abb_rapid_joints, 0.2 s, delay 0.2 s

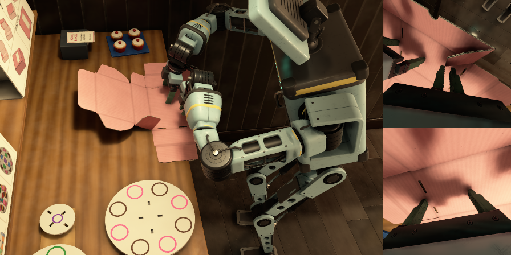R joints 92 40 -76 107 64 -88 57, 515 -171 917, 24 3 -97, -13 99 0, 98. L joints 97 16 -80 107 66 -85 110, 452 -36 955, 22 -25 -94, -35 88 -31, 13. Torso joints 448. Base. Camera 533 1065 2092, -7 -66 -74, -100 3 7
T_ROB_R: MoveAbsJ [92.0,39.9,-76.2,107.3,64.3,-87.7,57.1], vmax, fine, tool0;
T_ROB_R: g_MoveTo 97.5;
T_ROB_L: MoveAbsJ [96.9,16.3,-79.7,106.9,65.6,-84.8,110.2], vmax, fine, tool0;
T_ROB_L: g_MoveTo 13.3;
Set_torso [447.6];
Set_base [0.0,0.0,0.0];

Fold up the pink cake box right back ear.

T_ROB_R: MoveAbsJ [91.9,45.6,-69.6,101.7,75.0,-84.0,47.6], vmax, fine, tool0;
T_ROB_R: g_MoveTo 35.5;
T_ROB_L: MoveAbsJ [101.7,17.1,-81.5,96.2,72.7,-88.5,92.2], vmax, fine, tool0;
T_ROB_L: g_MoveTo 74.9;
Set_base [-0.1,0.0,0.0];
